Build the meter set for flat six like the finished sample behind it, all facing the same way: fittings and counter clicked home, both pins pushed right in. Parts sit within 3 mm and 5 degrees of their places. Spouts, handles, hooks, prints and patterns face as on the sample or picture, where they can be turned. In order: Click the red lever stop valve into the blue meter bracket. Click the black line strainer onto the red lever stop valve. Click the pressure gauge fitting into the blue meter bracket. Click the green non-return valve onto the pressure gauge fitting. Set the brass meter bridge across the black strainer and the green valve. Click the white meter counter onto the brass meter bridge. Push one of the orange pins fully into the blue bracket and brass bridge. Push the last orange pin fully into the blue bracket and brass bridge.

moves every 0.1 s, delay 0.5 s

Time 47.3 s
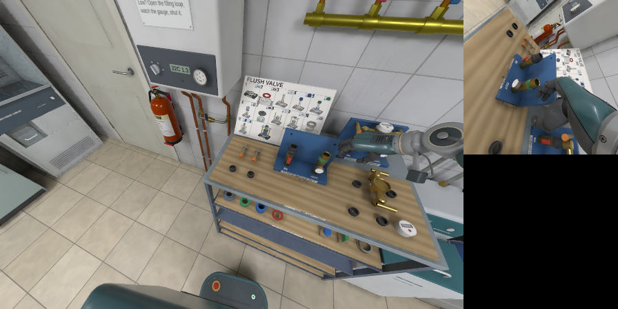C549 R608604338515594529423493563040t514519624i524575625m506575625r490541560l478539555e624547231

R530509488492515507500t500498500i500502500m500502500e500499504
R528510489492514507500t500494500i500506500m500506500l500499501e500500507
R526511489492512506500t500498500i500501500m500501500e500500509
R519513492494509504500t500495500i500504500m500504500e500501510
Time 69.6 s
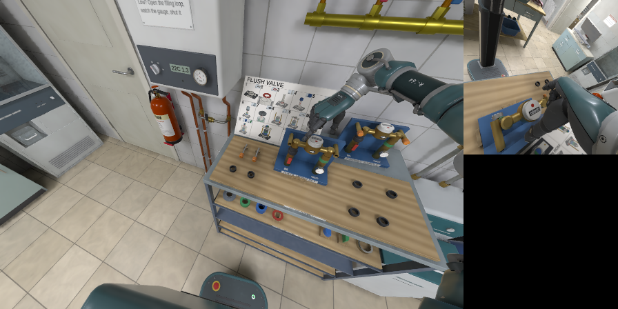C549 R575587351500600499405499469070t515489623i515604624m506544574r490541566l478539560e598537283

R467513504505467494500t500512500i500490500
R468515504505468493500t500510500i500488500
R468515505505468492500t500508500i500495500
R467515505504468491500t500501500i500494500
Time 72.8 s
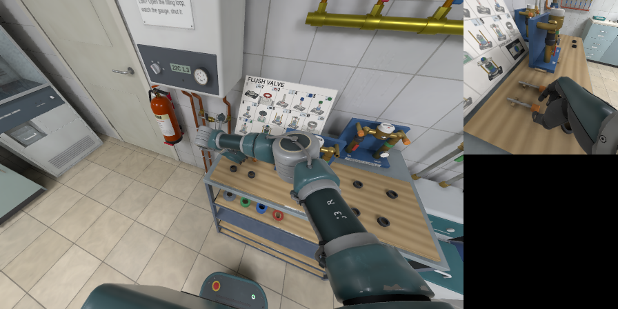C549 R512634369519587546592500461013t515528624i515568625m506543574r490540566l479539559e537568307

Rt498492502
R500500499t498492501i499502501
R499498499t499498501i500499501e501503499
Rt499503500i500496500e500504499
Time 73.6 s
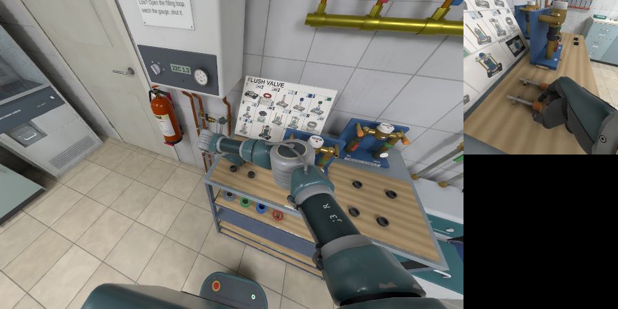C549 R512639370519586546592500461012t516529624i515568625m506544574r490540566l478539560e536572307

Rt501508497i501491497m500500498r500500499l501500499
Rt501513496i502486495m500500497r500500497l501500497
Rt501509497i501492497
Rt501507498i501494498m500500497r500500497
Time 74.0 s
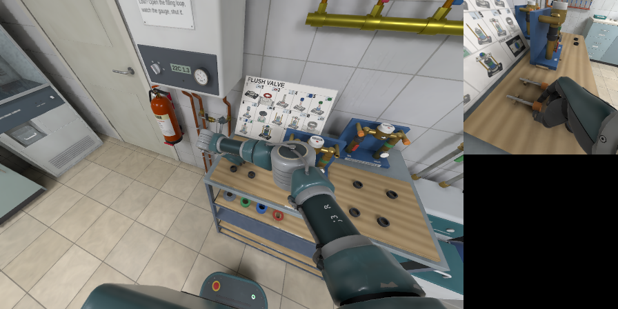C549 R512638370519587546592500461008t515530625i516563626m506544574r490540566l478539560e537573306

Rm500500497r500500497l500500498
Rt500507498m500500497l500500498
Rm500500497r500500497l500501498
Rm500500497r500500497l501501498
R500497499
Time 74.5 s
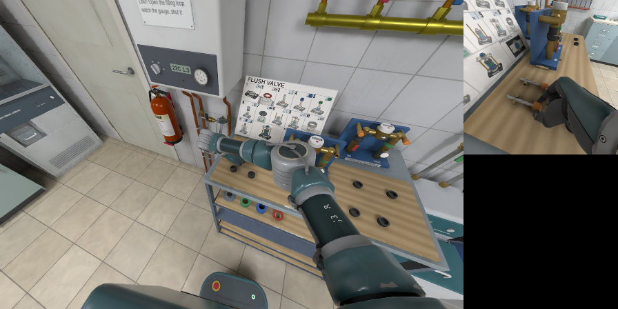C549 R512638370519587546592500461006t515531624i515561625m506544572r490540564l479539557e537573306

R500488498m500500497r500501498l500501498e504498501
R502477496e512495501
R510471485e526494502
R520470474r499502499e540483502
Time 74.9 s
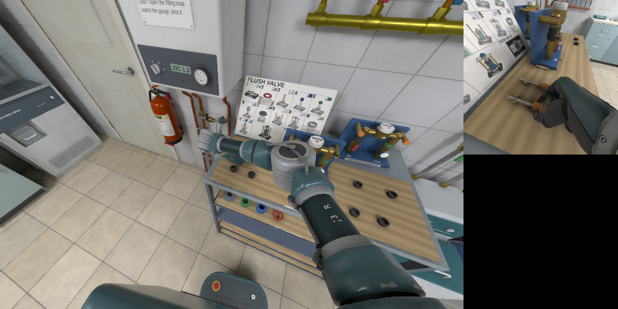C549 R512638370519587546592500461007t515531624i516561625m507544569r490540561l479539555e537573306

R528475465i501493498e546474501
R531479460t501509498i501491497m500501499l500501499e544464499
R532484457t502511497i502489497r500501499e540459496
R533486457499501500500t502512497i502488496m500501498
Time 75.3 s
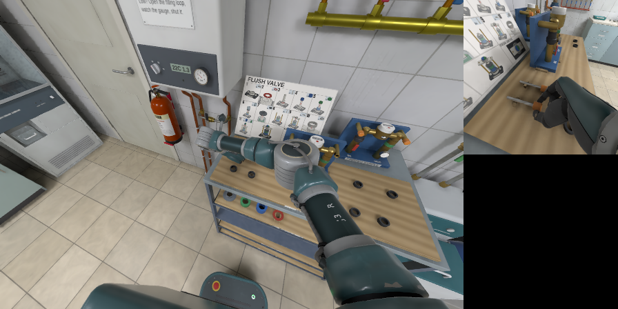C549 R513633370519587546592500461007t515531624i516561625m507544565r490541558l479541553e539572306

R534488458t502514496i502487496
R536489459t501515495i502485495r500500499
R537487461499501500500
R538487462e521435483
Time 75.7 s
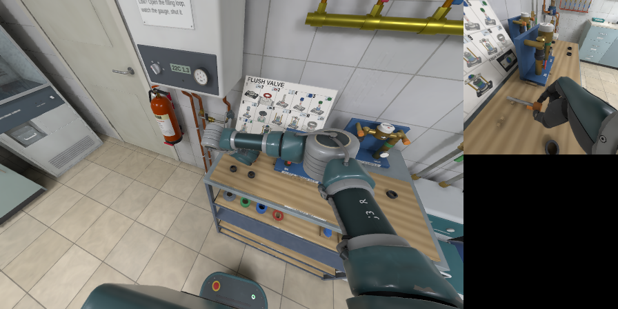C549 R522623357519586547592500462007t515531624i515561625m507544565r490542557l478541552e556562306

R539486464499501500500e510415481
R542483465e520435474
R544485466
R546487470
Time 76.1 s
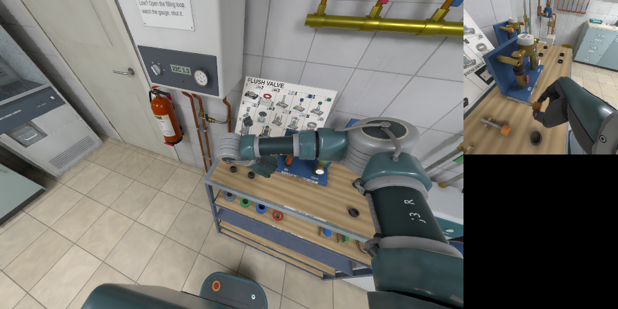C549 R536618341519586547592500462006t515532624i515561625m507545563r490543556l478542551e574554302

R547486474499501500500t501513496i502486495
R546485478t502511497i502488496
R545486486t502510498i502490497e540499452
R542488494t501506499i501494498
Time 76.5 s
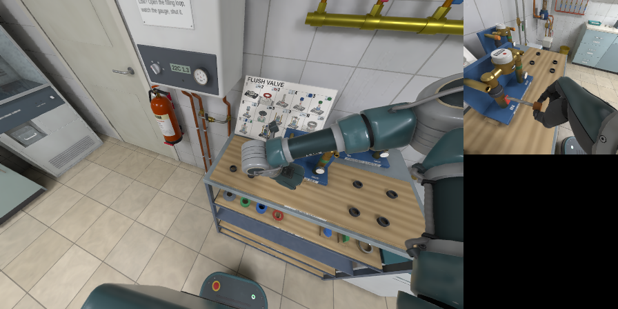C549 R550612328519586547592500461006t515532624i515561625m507545563r490543556l478542551e583529293

R531492504m500500501
R518495510m500499501r500500501
R507498509
R501498504
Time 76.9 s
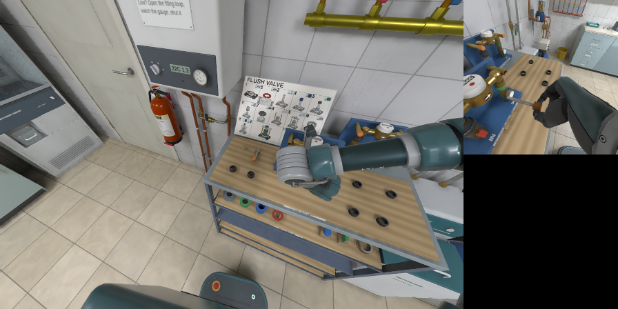C549 R571607315519587546592501460006t515532624i515561625m507545563r490543556l478542551e600525276

R499499500500500499500
hold
Rt500508498i501492498m500500501l501499501
Rt501514496i502487496
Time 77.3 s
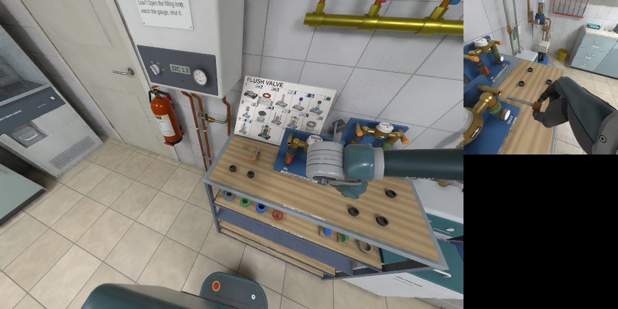C549 R584603316519587545592501460007t515531624i516562625m507545563r490543556l478542551e609526264

Rt501515495i502485495m500501500
Rt502516495i503484495r500500499l500500499
Rm500501499l500501499
hold
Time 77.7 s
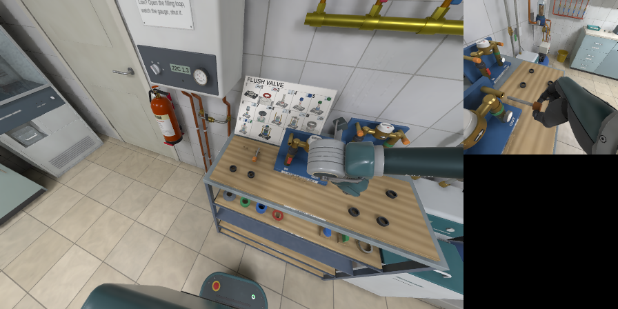C549 R585603317520587545592500460007t515531624i516562625m507544564r490543557l478542551e609526264

hold
R498499500501501500500
R498500502503502499500
R499500503503502498500
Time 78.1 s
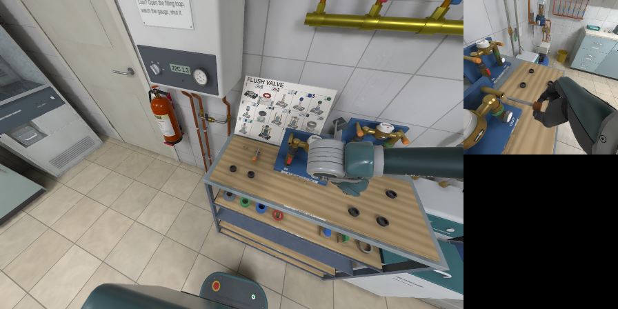C549 R585603317520587545592500460006t515532624i515561625m507545564r490543557l479541552e609526264

R500500504503502498500
R500500504
R501500504
R501500505
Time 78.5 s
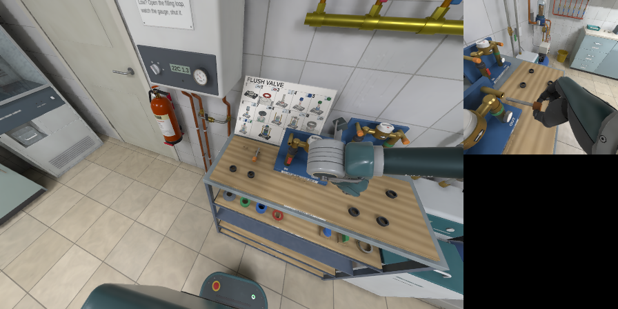C549 R585603317520587545592500460006t515532624i517561626m507545563r490543556l478542551e609526264

R501499505
R501499505
R501499505
R501500505
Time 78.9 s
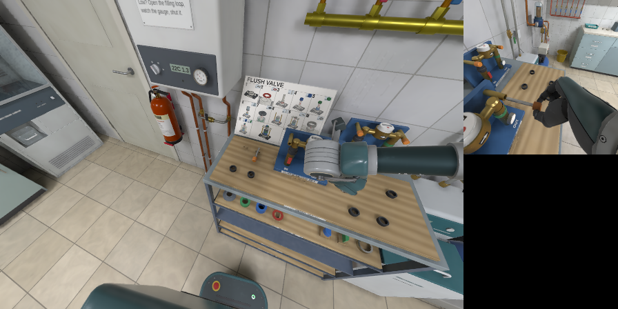C549 R585603319523585548590500457006t515532624i517561626m507545563r490543556l478542551e608526266

R501500506t503518494i502481493m500500499
R501499505t504522492i503478491
R500499503t505525490i504475489
Rt506528488i506472487
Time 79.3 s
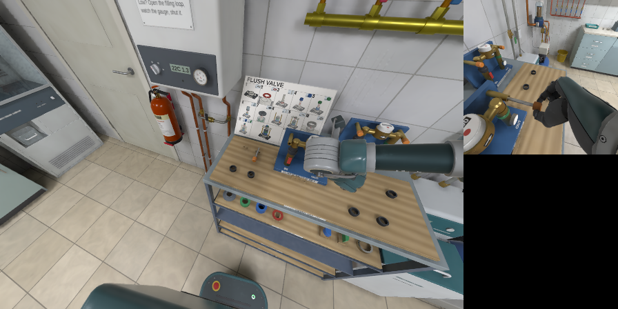C549 R586603321523585548590500457006t515532624i516561626m507545563r490543556l478542551e608526267

Rt506531486i506469485
Rt506532486i506468484
R499499501t506535483i507465481
R499499502t507536482i508464480
